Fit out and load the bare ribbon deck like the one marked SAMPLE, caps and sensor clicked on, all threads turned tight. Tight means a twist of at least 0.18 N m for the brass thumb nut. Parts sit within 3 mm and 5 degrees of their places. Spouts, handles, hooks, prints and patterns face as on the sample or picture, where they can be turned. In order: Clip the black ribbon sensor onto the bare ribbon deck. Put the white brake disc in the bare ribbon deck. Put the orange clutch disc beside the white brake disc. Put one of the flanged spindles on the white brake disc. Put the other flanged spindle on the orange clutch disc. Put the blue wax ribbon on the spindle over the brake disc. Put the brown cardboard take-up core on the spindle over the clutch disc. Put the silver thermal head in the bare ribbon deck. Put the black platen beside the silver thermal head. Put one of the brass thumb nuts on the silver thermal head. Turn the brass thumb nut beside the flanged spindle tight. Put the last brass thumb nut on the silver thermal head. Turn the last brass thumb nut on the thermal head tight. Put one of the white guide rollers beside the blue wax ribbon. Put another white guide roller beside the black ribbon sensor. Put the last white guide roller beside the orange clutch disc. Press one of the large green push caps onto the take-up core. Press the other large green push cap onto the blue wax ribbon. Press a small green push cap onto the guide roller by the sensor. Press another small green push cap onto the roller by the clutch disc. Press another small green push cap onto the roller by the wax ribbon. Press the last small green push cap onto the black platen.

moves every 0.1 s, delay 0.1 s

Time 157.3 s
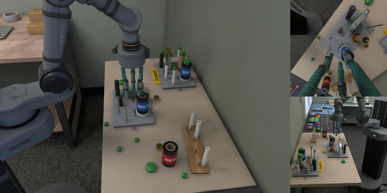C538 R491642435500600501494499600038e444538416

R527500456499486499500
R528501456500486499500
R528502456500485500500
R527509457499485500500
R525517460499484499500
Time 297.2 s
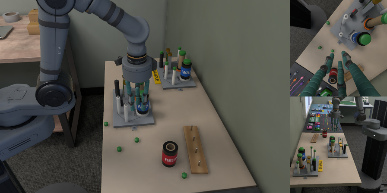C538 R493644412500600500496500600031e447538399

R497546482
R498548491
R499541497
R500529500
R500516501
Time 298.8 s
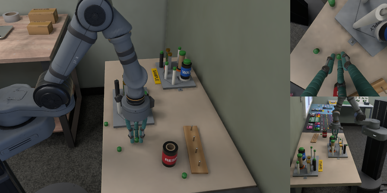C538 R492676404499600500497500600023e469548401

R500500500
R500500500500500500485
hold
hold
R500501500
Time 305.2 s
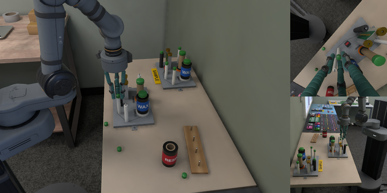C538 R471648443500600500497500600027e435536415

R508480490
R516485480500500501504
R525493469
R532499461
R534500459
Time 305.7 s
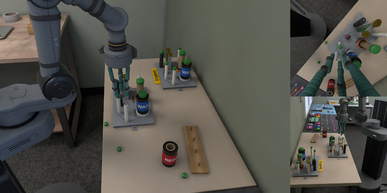C538 R479641433499600501497499600030e437536408

R534500459
R533500459
R533501459
R534500459
R534500459
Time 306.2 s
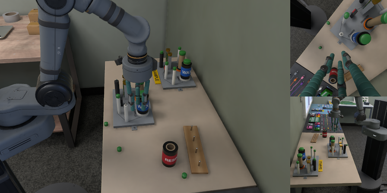C538 R497641411499600501497499600031e449538399

R534500459
R533501459
R534501458
R534501458
R534502459
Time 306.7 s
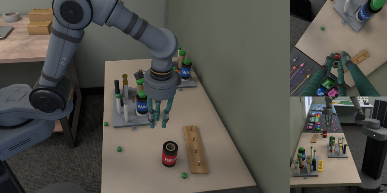C538 R515641389499600501497499600031e464544388

R533507460
R532514461
R528525465
R523536472
R516543481
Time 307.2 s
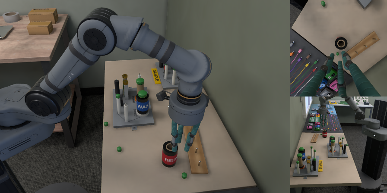C538 R531649368498600501497499600031e479557376

R510547490
R505542496
R502531500
R500517501
R499507501
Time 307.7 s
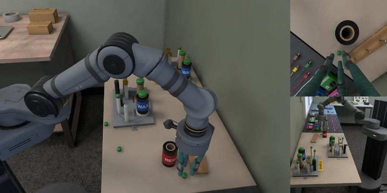C538 R535669364499600501497499600031e486566374

hold
hold
R500500501
hold
hold
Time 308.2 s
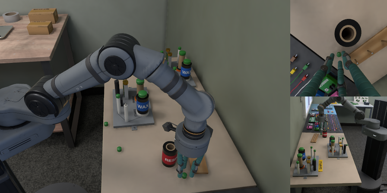C538 R535670364500600501497499600031e486566374

hold
R500506501
R500512502499501500492
R500514501
R500512500
R500507499
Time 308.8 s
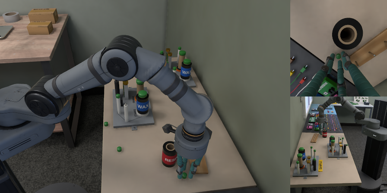C538 R535675365499600500498500600022e487569374

hold
hold
R501500501500500500485
hold
R500501500
hold
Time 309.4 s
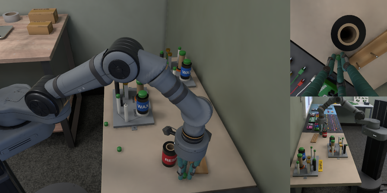C538 R535676365500600500498500600018e488569374

hold
hold
hold
hold
hold
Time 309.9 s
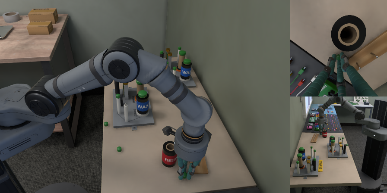C538 R535676365500600500498500600017e488569374

hold
R500493500
R500483500
R500467500
R500455500
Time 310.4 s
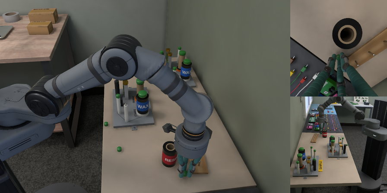C538 R535669365500600500497500600016e485565375

R499449504
R497449509
R493453520
R490460530e482481515
R486471540
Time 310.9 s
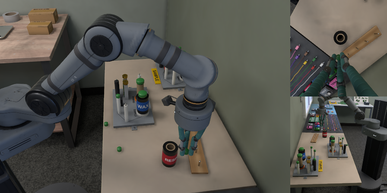C538 R532643372500600500498500600016e476554380

R484481545
R483490550
R483496551
R483499551500499500500
R482500550
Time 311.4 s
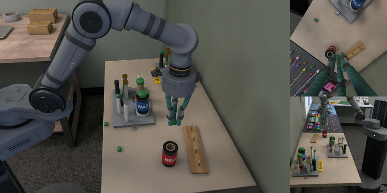C538 R524638398500600499497501600016e468547394

R482500551
R482500551
R482501550501500501500
R483500550
R483500550
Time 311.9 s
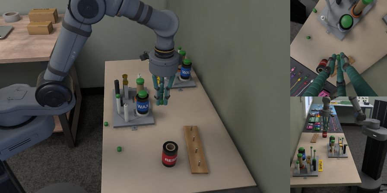C538 R514638425500600500497500600016e462544408

R482500550
R482500550
R483500550
R483500550
R483500550
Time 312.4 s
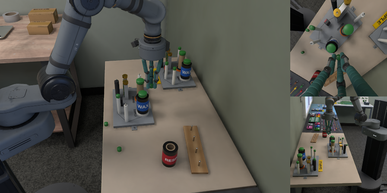C538 R505638451499600500497500600016e458544423

R483500550
R482500550
R482500550
R483501548
R486505541
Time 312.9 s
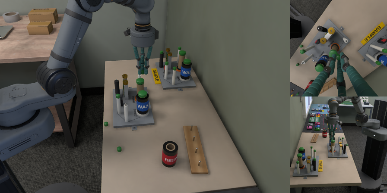C538 R496638478499600499497501600016e455548440

R489510532
R494514518
R498516506
R500512500
R501506499
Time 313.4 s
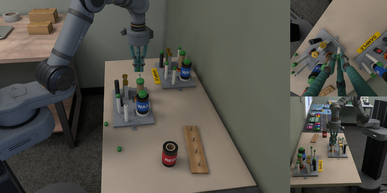C538 R493645487499600500497500600016e455551447

R500502500
R500501500
hold
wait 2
R500501500
R501503500
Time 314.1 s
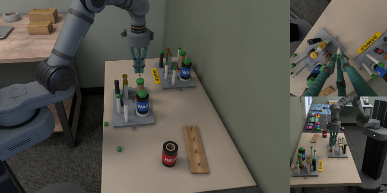C538 R493645487499600500497500600016e455551447

R501504500
R502505500
R501505500
R501505500
R500505500
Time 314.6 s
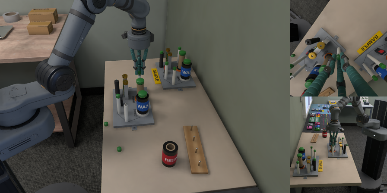C538 R493648487499600500497500600016e456552448

R500506500
R500505500
R500505500
R500507500
R500509500
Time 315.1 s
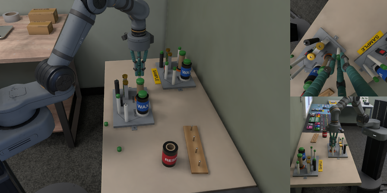C538 R493649487500600500497500600016e457552448

R500511500
R500512500
hold
R500511500
R500509500
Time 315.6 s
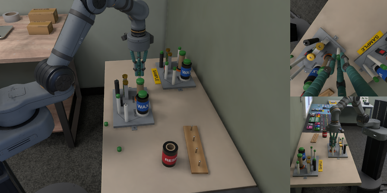C538 R493650487500600501497499600016e457552448

R500507500
R500506500
R500504500
R500502500
R500500500
hold
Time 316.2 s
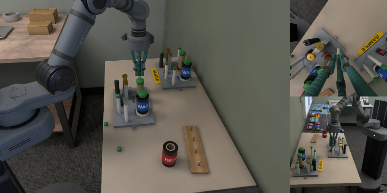C538 R493649487500600500497500600016e457552448

R500499500
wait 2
R500499500500499500510
hold
R500499500500500500500
hold
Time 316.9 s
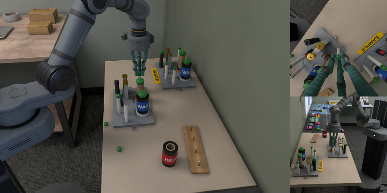C538 R493649487500600500496500600027e457552448

hold
hold
R500496500
R500487500
R498478495500501500500
R493472488500503500500
